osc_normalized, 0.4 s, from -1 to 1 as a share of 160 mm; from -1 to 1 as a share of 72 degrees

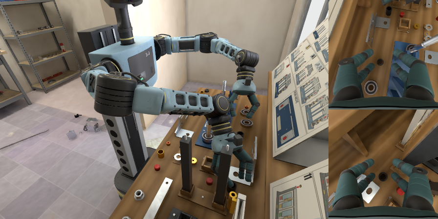R 595 -290 77, 44 -51 -73, -76 -65 0, 38, tips 19 -27 131, 19 27 131, -19 26 131, -19 -27 131. L 571 -24 125, 10 -60 -79, -98 -18 2, 41, tips 19 28 132, 19 -28 131, -19 -29 131, -19 29 131. Base. Camera 591 -644 543, -43 72 -55, 88 46 -10

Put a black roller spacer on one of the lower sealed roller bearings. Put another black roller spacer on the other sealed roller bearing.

[0.000, 0.000, 0.000, 0.000, 0.000, 0.000, 0.32, 0.000, 0.000, 0.000, 0.000, 0.000, 0.000, 0.000, 0.000, 0.000, 0.000, 0.000, 0.000, 0.011, -0.021, -0.149, -0.028, -0.001, -0.031, 0.26, 0.000, 0.000, 0.000, 0.000, 0.000, 0.000, 0.000, 0.000, 0.000, 0.000, 0.000, 0.000, 0.000, 0.000, 0.000]
